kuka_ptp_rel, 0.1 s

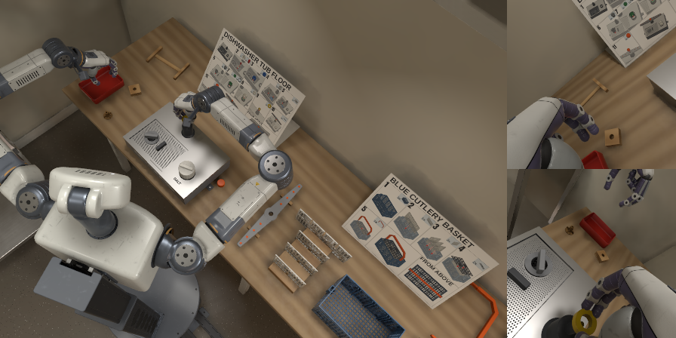R joints 103 28 -102 91 112 -49 -18, 554 6 179, 0 -1 -100, 25 97 -1, 24, tips 15 28 124, 24 67 126, 6 65 125, -10 42 56, -22 42 51. L joints 122 67 -118 99 101 -53 2, 577 330 218, 0 0 -100, -88 47 0, 46, tips 15 -16 124, 24 -78 125, 6 -77 125, -10 -40 66, -21 -39 59. Torso joints 699. Base. Camera -139 -394 1478, 41 7 -91, 34 -94 8

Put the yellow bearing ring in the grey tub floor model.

R: PTP_REL {A1 0.25, A2 -0.18, A3 -1.29, A4 0.08, A5 0.44, A6 1.16, A7 -0.34}
R: GRIP(9.1)
L: PTP_REL {A1 0.04, A2 0.04, A3 0.02, A4 -0.01, A5 0.04, A6 -0.05, A7 -0.04}
L: GRIP(46.1)
